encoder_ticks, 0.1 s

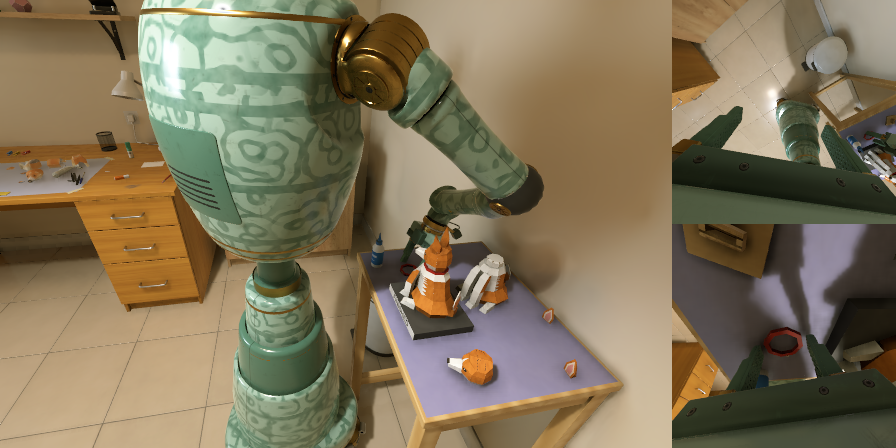R joints 35 46 -75 86 98 -81 87, 291 -256 20, -33 19 -93, -50 -87 0, 60. L joints 65 41 -50 103 136 -151 113, 455 242 365, 0 0 -100, 0 -100 0, 110. Torso joints 481. Base. Camera -434 -483 606, 70 48 -53, 58 -81 3
2451,2577,1192,3021,3164,1124,3038,60,2788,2517,1475,3215,3595,333,3336,110,481,0,0,2048

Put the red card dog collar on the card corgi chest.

2449,2574,1192,3016,3159,1128,3035,60,2788,2517,1475,3215,3595,333,3336,110,481,0,0,2048
